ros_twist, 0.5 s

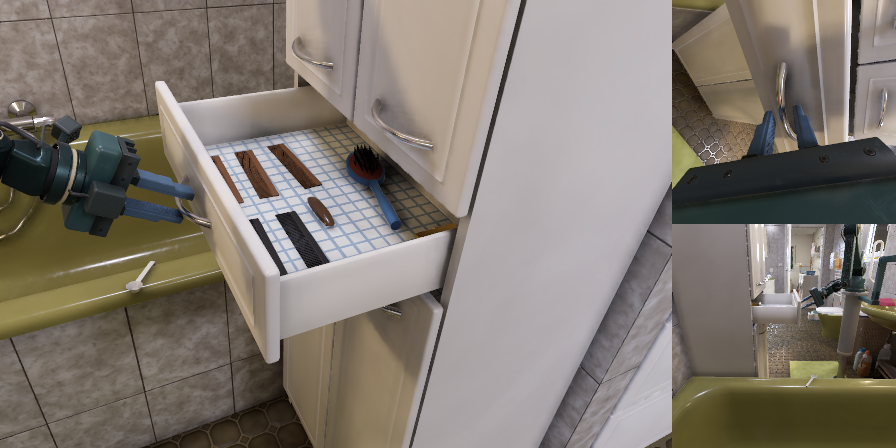R 387 204 858, 87 -1 -49, 49 0 87, 25. Camera 289 -387 1261, 39 70 -59, 89 -45 6

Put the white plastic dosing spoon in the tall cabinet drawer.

twist: {linear: {x: -0.029, y: 0.011, z: 0.014}, angular: {x: 0.00, y: 0.13, z: 0.00}}
gripper: {position: 0.025}
